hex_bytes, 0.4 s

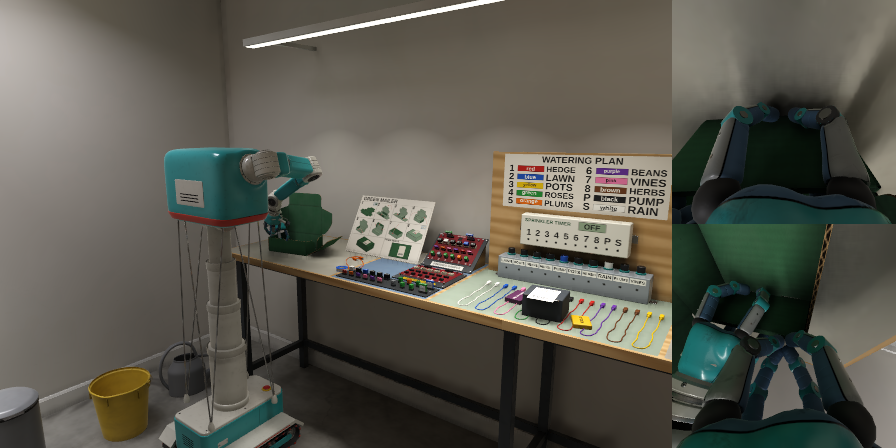R -339 514 2384, -18 88 43, -96 -6 -28, 2, tips 0 -9 123, 11 0 124, 0 6 123, -9 0 124. L -304 590 2448, 10 99 -7, -16 8 98, 20, tips 0 16 122, 16 0 121, 0 -18 121, -17 0 121. Base. Camera 1454, 0 20 98, 100 2 0

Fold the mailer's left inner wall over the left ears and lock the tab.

87C7DD8668138407FBFA28008008007E58007FE80081D804800800800800800804800800800DD580080080080080080080080F806800800800800800800
